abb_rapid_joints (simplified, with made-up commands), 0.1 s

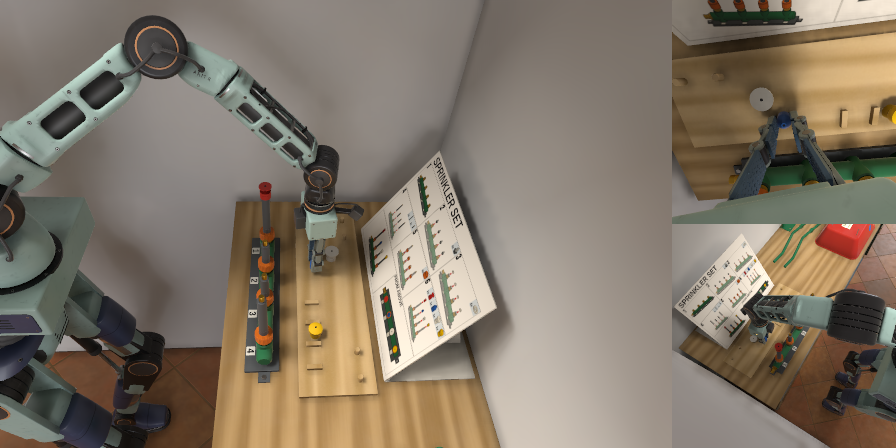R joints -35 56 -30 87 35 46 -18, 570 149 39, 0 0 -100, 17 -99 0, 22. Torso joints 412. Base. Camera 507 -563 912, 10 69 -72, 100 -6 8
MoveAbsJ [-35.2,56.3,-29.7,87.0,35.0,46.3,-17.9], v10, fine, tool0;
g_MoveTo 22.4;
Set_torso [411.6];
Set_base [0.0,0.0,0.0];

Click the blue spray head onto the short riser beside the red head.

MoveAbsJ [-35.5,55.2,-30.1,87.3,34.4,47.0,-17.6], v50, fine, tool0;
g_MoveTo 0.0;
Set_base [-0.1,-0.1,0.0];
